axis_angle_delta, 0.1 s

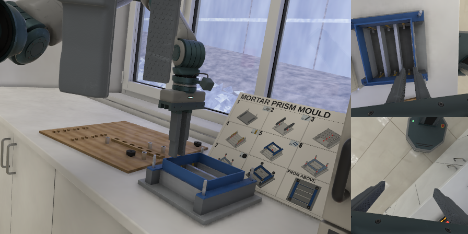R 496 -165 347, 0 0 -100, 0 100 0, 128. L 437 413 112, 2 0 -100, -53 -85 -1, 19. Base. Camera 575 -384 361, -19 96 -19, 97 21 13

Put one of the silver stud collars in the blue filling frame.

right position: -0.1 0.1 0.0; rotation: -0.50 -0.87 -0.01 0.1
left position: -4.9 5.9 0.1; rotation: 0.01 0.18 0.98 4.1; gripper: 2.7
base: 0.0 0.0 0.0
